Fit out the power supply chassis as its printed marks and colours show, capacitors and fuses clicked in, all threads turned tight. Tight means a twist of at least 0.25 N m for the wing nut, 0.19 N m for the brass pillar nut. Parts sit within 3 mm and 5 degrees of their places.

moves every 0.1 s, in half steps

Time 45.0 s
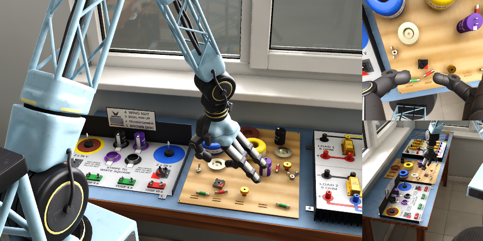C532 R520689497505599513587502451041t500466658i530624658m500530660r470625656e472521453

R500504502500498500500t500502499i500501499m500501500r500500501
R502516502500494500500i500502498
R504530502500490498500t500502500i500505496
R504546500500492498500
R502554500i500502498
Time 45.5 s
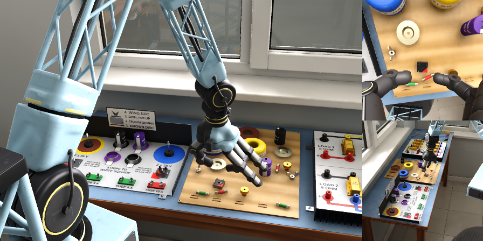C532 R521696498506599513590501456040t500467658i530624657m500530659r470624658e477525455

R500558500
R498558500
R498550498
R500538498
R500520500
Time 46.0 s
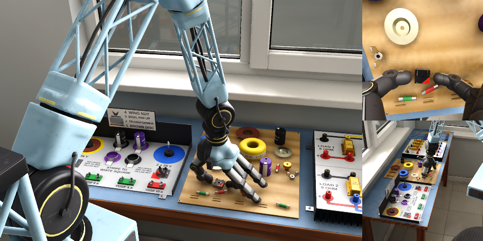C532 R521710498505599513590501456039t500468658i530624657m500530659r470624657e487534460

R500508500r500501499
R500506500502500502500m500500501
Rr500501499
Rt500501501
Rt500505501m500496501
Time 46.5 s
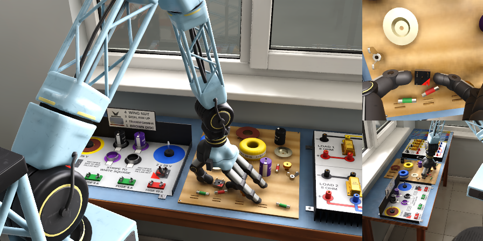C532 R521710498507599513590500456039t500468657i530624657m500530659r470624657e486534461

hold
Rm500496501
Rt500503500m500496501
Rm500496501
Rt500502500m500496501
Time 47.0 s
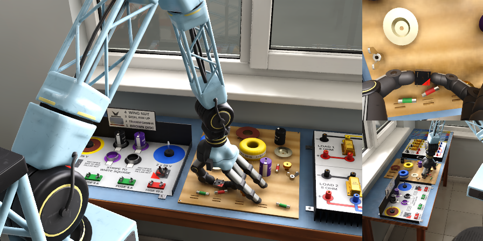C532 R521710498506599513590500456028t500473657i530624657m500525659r470624657e486534461

Rt500503501m500496501
Rt500499500m500499500r500500499
R500506498t500500499i500495504m500497499r500497502
Rt500501499i500493506m500496498r500493506
Rt500503499i500493506m500496499r500491507
Ri500492506r500491508
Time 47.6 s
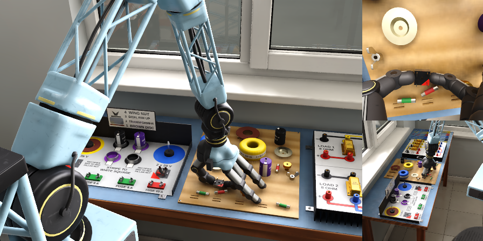C532 R521710498507599512590499456026t500473657i530619662m500522659r470622659e486534462

Ri500492506m500496499r500490508
Ri500492506
Ri500504497r500503498
Ri500504497r500502498
Rr500499501
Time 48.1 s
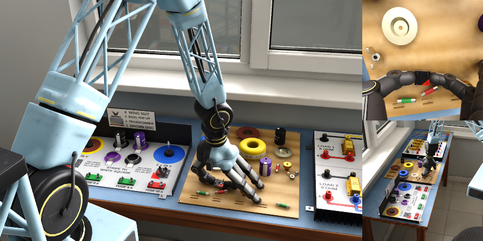C532 R521710498507599512590499456025t500474657i530615665m500522659r470623658e486534462

Ri500504497m500497499r500499501
Ri500504497
hold
Ri500502498r500501500
hold
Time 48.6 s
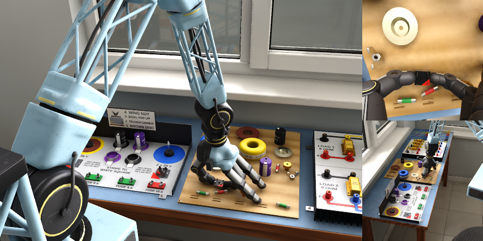C532 R521710498507599513590499456025t500474657i530620661m500523659r470624658e486534461

hold
hold
R498502500
R500500500
R500496498i500504497r500499501
R500490498
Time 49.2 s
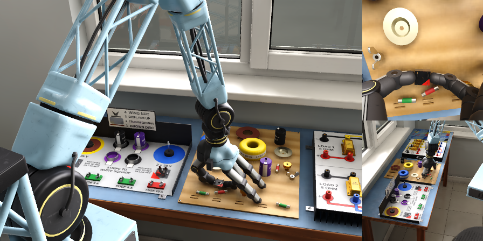C532 R521710498506599513590500457025t500474657i530621660m500523659r470624657e486534460

R498472500i500504497m500497499
R494452501500492502500r500499501
R473436509500464500500i500501499
R448434518500434500500r500499501
R431454524500414502500
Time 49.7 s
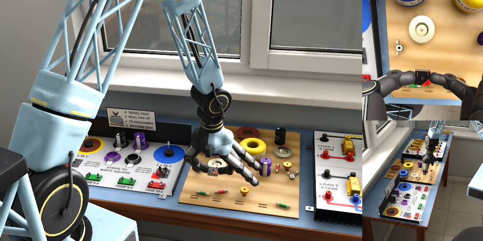C532 R515697500502599515598501481025t500474657i530624658m500523659r470623658e479524453

R420480527500404502500
R418496527500400502500
R418498527500400502500
R418500529500400502500
R418502529500400502500e513512510
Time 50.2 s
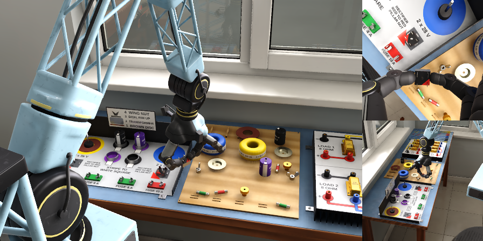C532 R493694507490599509573501569025t500474657i530624658m500523659r470623659e480523451

R418502529500402502500e511512513
R418500527500402502500
R418500527500400502500
R416500528500400502500
R418500529500402500500
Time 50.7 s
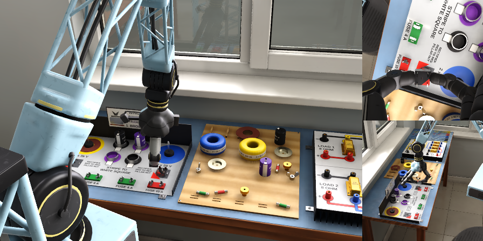C532 R470694514486599496485502599025t500474657i530624658m500523659r470623659e480527457

R418500527500402500500
R416500526500402502500
R416500526500402502500
R418500527500402500500
R416500526500402500500
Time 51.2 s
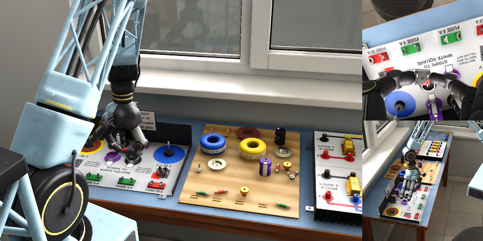C532 R447694521495599486411502546025t500474657i530624658m500523659r470623659e475532467

R416500526500402500500
R418500527500402500500
R417500524500400502500
R417500524502400502500
R419502525502402500500
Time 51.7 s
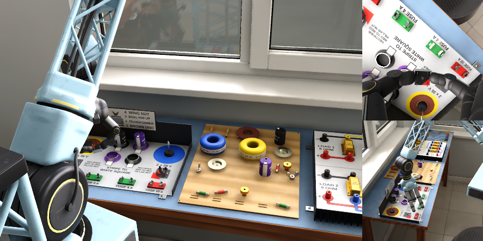C532 R425694528508599488411501454025t500474657i530624658m500523659r470623659e467539477

R419504525502402500500e475530537
R421516525500404500500
R429530522500414500500
R452542512502444500500
R477542505502476502500
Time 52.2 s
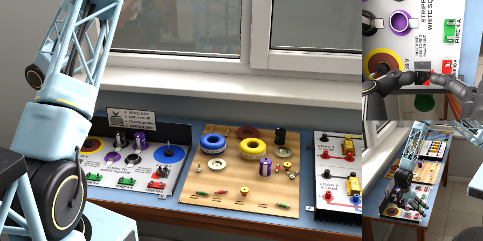C532 R406700534515599497472502404025t500474657i530624658m500523659r470623659e460549488

R496526502502494502500
hold
hold
hold
R502500500500500500500
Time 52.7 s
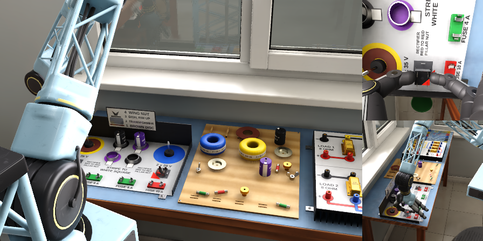C532 R405704534514599498475502403025t500474657i530624658m500523659r470623659e459551490

hold
R502500498498500500500
R504500496496498502500
R504502496
R502504498
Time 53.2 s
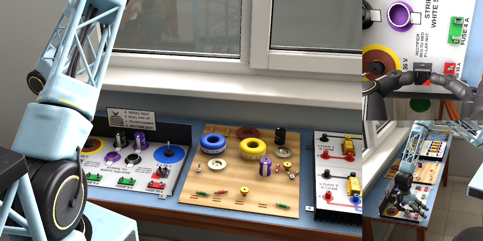C532 R406704534514599497476500403025t500474657i530624658m500523659r470623659e461552490

R498506500
R500510500
R500514500
R500516500
R500514498
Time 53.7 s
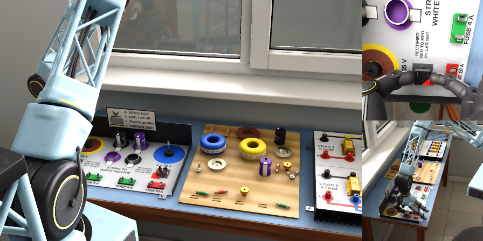C532 R406708534514599496476500403025t500474657i530624658m500523659r470623659e460554491

R500514498
R500510500
hold
hold
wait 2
Ri500501499m500498499r500499501
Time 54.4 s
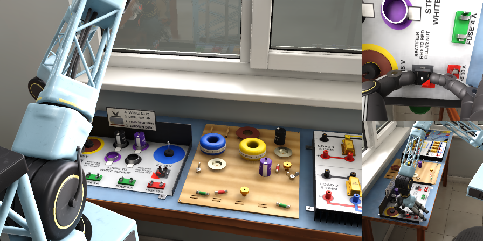C532 R406709534514599497476500403025t500474657i530624658m500523659r470622659e460555492

R500498498t500501500m500499500
Rt500499500i500501500m500501500r500500499
R500496500r500500499
R500492500t500499500m500501500r500501499
R500484500t500498500m500501500
R502468500t500495500m500505500r500502499
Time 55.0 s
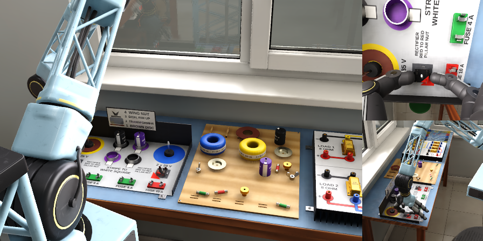C532 R406707534514599497476500403029t500473657i530624657m500524660r470623658e460554491

R506452501500502500500t500492500m500508500e515476478
R528438499500512500500t500490503m500511503r500501499
R556434501500526502500t500489508m500512508
R591452501500542502500t500489512m500512512
R617478502500554502500t500488516m500509514
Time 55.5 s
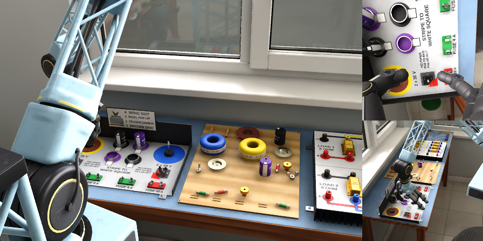C532 R421692534512599494453500412060t500458666i530624657m500542670r470624657e468543481

R627492503502558504500t500488512m500510511
R629492501502560504500t500488507m500510506r500501500
R627490499502560502500t500489502m500511502
R627492499502558500500t500490500m500510500
R625492501502558500500e551494458
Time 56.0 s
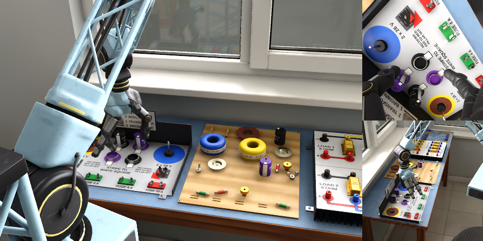C532 R455690534505600491413500450094t500440677i530624657m500557678r470625657e484539468

R627490501502558500500
R627492501504558500500
R625492501504558500500
R625490501504558498500
R627492499502558498500
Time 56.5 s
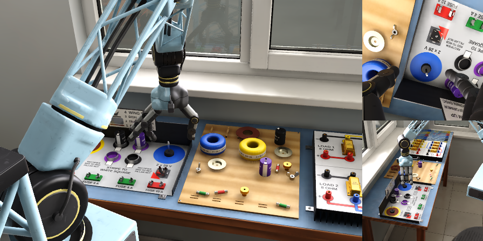C532 R490688535500600494400500505097t500439676i530624657m500559678r470625657e496538458

R625490499502558498500
R627492501504558498500
R625492501504558496500
R625492501502558496500
R625490501502558496500
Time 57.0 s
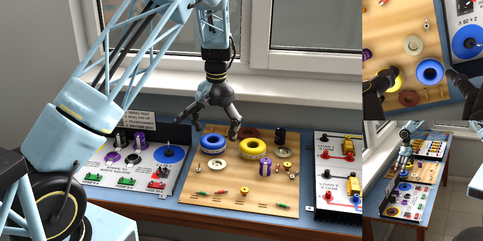C532 R524685535498600497418500557097t500439676i530624657m500559678r470625657e504540452

R625492501502556496500
R617496500502554496500e531524494
R605502500502550496500e529526497
R571518498502532496500
R532532500500514498500
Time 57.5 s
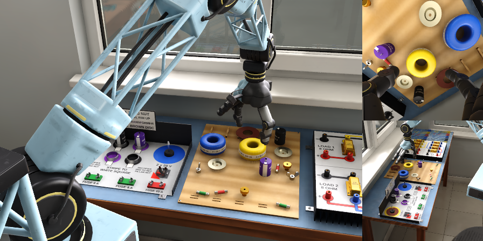C532 R550687535499600499449500586097t500439676i530624657m500559678r470625657e512547452

R508524501500504498500
hold
hold
hold
R500516502
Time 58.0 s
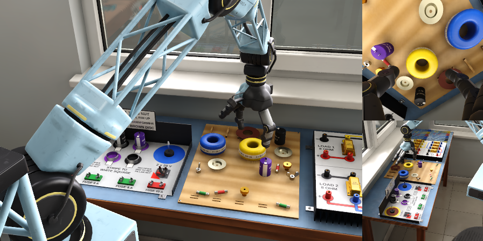C532 R551689535500600500449500586097t500439676i530624657m500559678r470625657e513549453

R500532502
R500546502
R500548500
R500544500502502500500
R500532500
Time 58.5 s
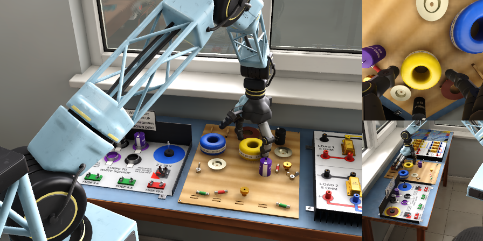C532 R551701536499600500450500587097t500439676i530624657m500559678r470625657e515555456

R500518498
hold
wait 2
R500500500t500503500m500498500
Rt500507500m500494500
Rt500510500m500491500
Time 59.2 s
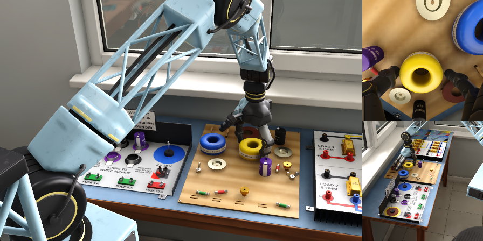C532 R551702535500600500450500587090t500442676i530624657m500556678r470625657e516557457

Rt500510500m500489500
Rt500496500m500489495
Rt500497500m500495497
Rt500513499i500497503m500477498r500497503
Rt500534495i500493506m500457491r500493506
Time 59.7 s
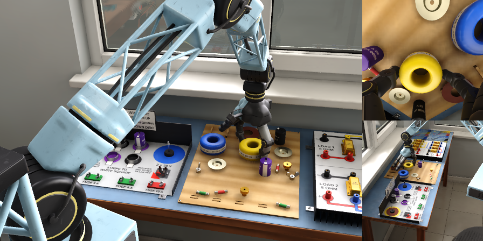C532 R551702536500600500450500587080t500443676i530623658m500547676r470624658e516557457

R502496498t500546489i500493506m500442480r500493506
R500476498i500492506r500492506
R500450500t500548487i500492506m500439475r500492506
R500410502t500546488i500492506r500492506
R496376502500498498500i500492505m500437474r500492505
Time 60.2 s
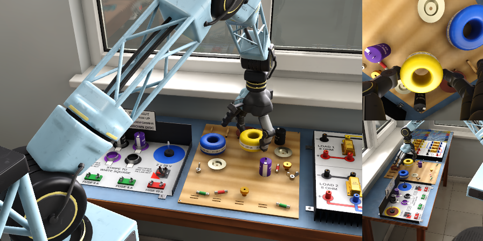C532 R551690535500600500450500587078t500446676i530611668m500547677r470612668e514551454

R479366506500494500500i500492505r500492505
R453378508498488500500i500493504r500492505
R420418515498478500500i500493504r500492505
R389454521500470500500
R375482521500466500500i500495502r500497502
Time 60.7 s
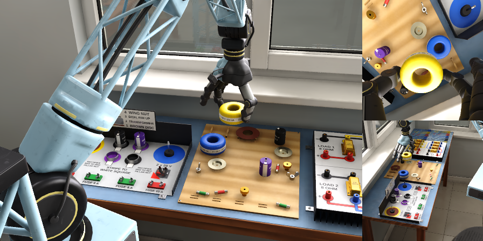C532 R531669539500600501434500576078t500446676i530601674m500547677r470600674e502535448

R373490521498466500500
R373494521498466502500i500496501
R373494521500466502500i500496502r500501499e470488515
R375492519500466500500
R375490519500466500500
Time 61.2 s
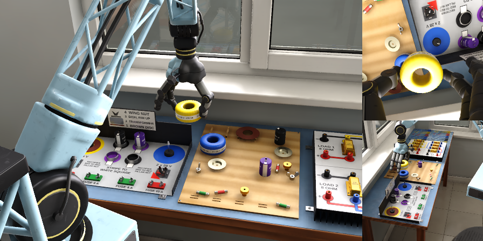C532 R497669544501600500414501550078t500446676i530595676m500547677r470601674e491530452

R373492521500466502500r500498500
R375494521500468502500
R375494521500468502500r500496502
R373492521500466502500r500496502
R375492521500466500500
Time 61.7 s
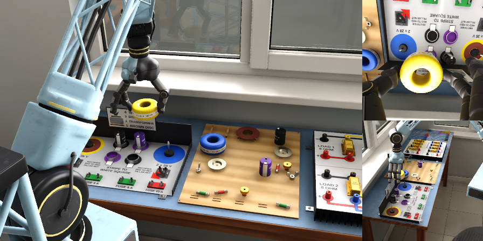C532 R462669550500600499402500520078t500446676i530595676m500547677r470596676e480530460

R377492522500466500500
R375492521500466502500
R375494519502466502500
R375496519502466500500e463518540
R377502520500468500500e462526546
